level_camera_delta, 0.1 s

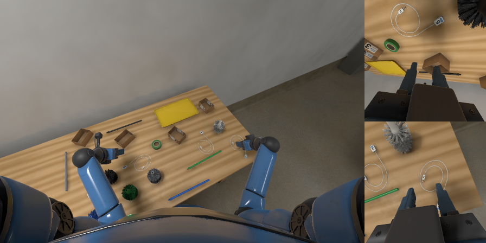R 350 773 389, -13 87 48, 96 -2 29, 46. L -341 732 316, 16 86 49, -99 15 6, 36. Base. Head 0 55. Camera 1716, 0 82 57, 100 0 0

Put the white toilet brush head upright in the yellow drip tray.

R499500501500500500500 L498502500499499500500 B500500500 E499500
